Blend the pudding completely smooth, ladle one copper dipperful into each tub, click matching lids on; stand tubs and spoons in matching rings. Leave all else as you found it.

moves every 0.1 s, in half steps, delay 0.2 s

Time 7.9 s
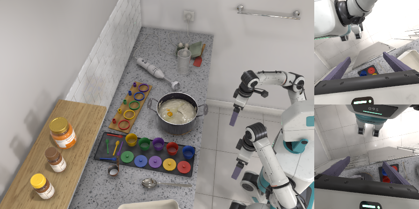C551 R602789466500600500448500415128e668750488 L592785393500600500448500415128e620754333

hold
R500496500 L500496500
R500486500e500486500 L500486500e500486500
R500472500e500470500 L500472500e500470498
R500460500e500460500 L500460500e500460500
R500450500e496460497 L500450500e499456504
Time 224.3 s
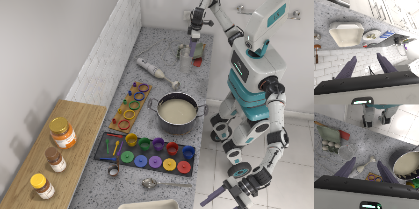C551 R553786591492600500494500400085e584736659 L550790340421544458542490410080e644786426

hold
hold
hold
L498500500
hold
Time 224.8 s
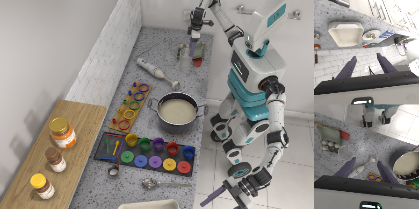C551 R553786591493600500494500400085e584736659 L550789340421544458543490410080e643786426

L498500502
hold
hold
hold
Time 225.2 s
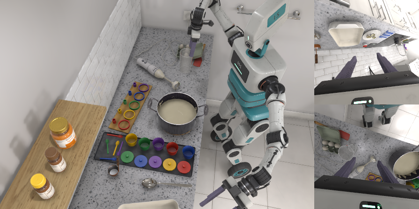C551 R553786591492600500494500400085e584736659 L549789340421544458543490410080e643786426

B500500497
B501500487
L500500500 B502500473
L496500501 B503500459
R499500504 L493500503 B503500448
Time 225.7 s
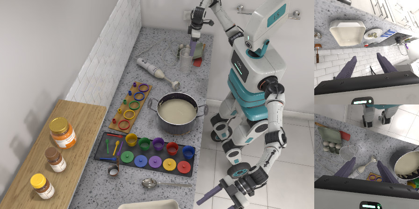C551 R554786595492600501490500400085e587736662 L541790344419544461539490408080e637786427

B504500438
R502500502500502500500 L500498502 B504500432
L498500502 B504499428
B504499427
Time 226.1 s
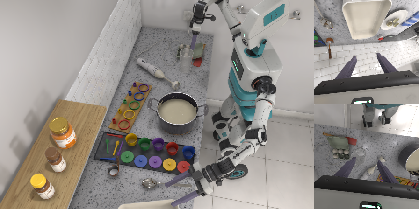C551 R560786613493600502472500404085e605737673 L501789369414544476522490403080e611786432

B505500429
B504500434
B504500441
L502498498 B503500451
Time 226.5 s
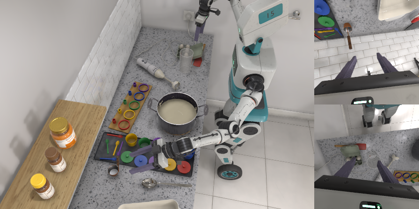C551 R571786633493600503452500413085e628737681 L460790407411544495500490401080e582786445

R500500500 L502498498 B502500464
R498500498 L503500496 B501500477
L503500494
R498500498500498500500 L503500494500500500500
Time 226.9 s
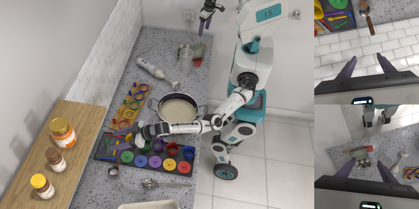C551 R578786642494600504442500419085e641737683 L443789430411544505489489401080e568786454

hold
hold
hold
L500500500
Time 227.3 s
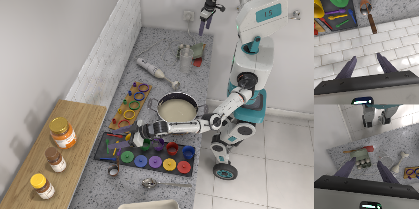C551 R578786642494600504442500418085e641737683 L443789430411544505489489401080e568786454

hold
Re500500500 Le493508507
hold
Le490508509
hold
